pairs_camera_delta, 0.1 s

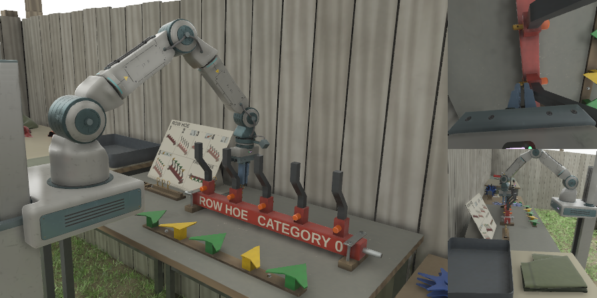R 67 110 1389, -4 98 19, -65 12 -75, 7. Base. Camera 552, 2 -98 -22

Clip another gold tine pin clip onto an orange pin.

position x=-1 y=-21 z=+6 rotation rx=+0.1 ry=+0.3 rz=+0.5 grip=+2 | base forward=+0 left=+0 turn_left=+0.0
